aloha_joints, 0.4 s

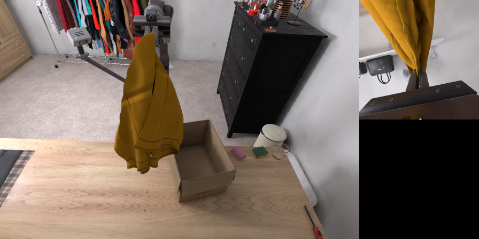R joints 1 6 13 52 -15 43 12, 612 2 824, 99 3 -16, -3 100 1, 5. Camera 1119 80 1038, -72 2 -69, -1 100 4
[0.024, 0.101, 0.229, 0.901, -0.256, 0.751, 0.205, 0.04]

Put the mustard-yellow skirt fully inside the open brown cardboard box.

[-0.150, 0.106, 0.353, 0.689, -0.350, 0.994, 0.190, 0.03]
